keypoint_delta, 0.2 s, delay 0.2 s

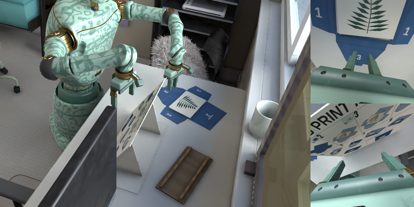R -60 821 966, 0 100 0, -50 0 -86, 110. L 176 1003 1314, 1 100 0, -67 1 -75, 32. Base. Camera 1065, 6 65 76, 100 -9 0

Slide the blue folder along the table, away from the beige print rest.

R500500500 L501500502498499498494500501 B500500500
